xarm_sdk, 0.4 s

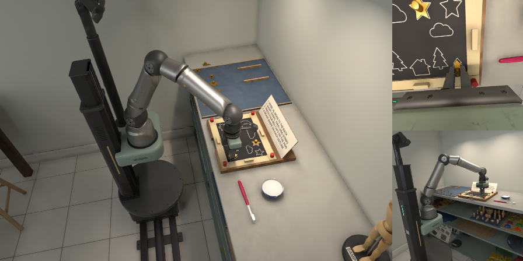R 441 -340 48, 0 0 -100, 0 -100 0, 11. Base. Camera 232 -1123 1010, 6 70 -71, 98 -16 -8
arm.set_servo_cartesian([440.8, -339.7, 47.7, -180.0, 0.0, 0.0])
arm.set_gripper_position(85)
base.move(0.0, 0.0, 0.0)

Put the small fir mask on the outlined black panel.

arm.set_servo_cartesian([440.8, -339.9, 44.6, -180.1, -0.1, -0.1])
arm.set_gripper_position(0)
base.move(0.0, -0.1, 0.0)
